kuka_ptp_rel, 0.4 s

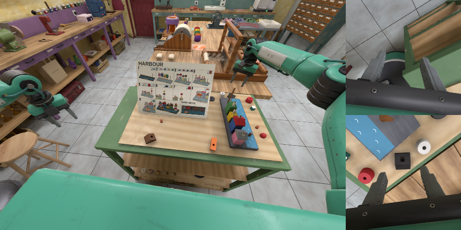R joints 97 25 -106 43 -75 85 -134, 802 -304 136, 0 2 -100, 49 87 2, 56. L joints 77 99 -78 116 -89 88 68, 394 556 123, 1 0 -100, 77 -63 0, 59. Torso joints 619. Base. Camera 131 12 556, 64 9 -76, 14 -99 0

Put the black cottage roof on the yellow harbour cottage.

R: PTP_REL {A1 -6.16, A2 -4.05, A3 0.41, A4 -10.10, A5 -0.04, A6 -3.47, A7 0.39}
L: PTP_REL {A1 0.01, A2 0.11, A3 0.00, A4 0.12, A5 0.00, A6 -0.03, A7 0.02}
